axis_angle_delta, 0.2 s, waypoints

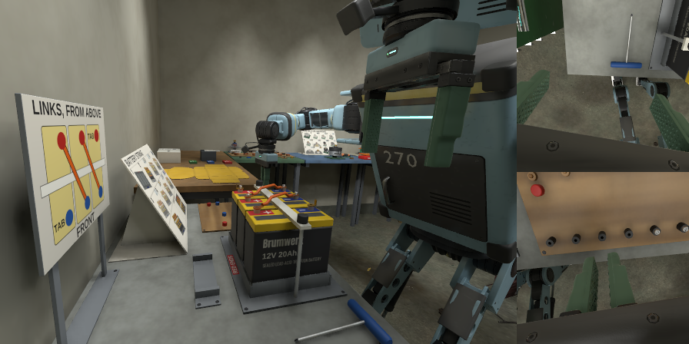R 304 -463 131, -1 0 -100, -5 -100 0, 13. L 470 176 334, -1 0 -100, -34 -94 0, 110. Base. Camera 751 364 352, -44 -88 -19, -90 44 5

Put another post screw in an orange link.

right position: -1.0 -4.3 -2.9; rotation: -0.75 -0.32 -0.58 0.9
left position: 0.0 0.0 0.0
base: 0.0 0.0 0.0
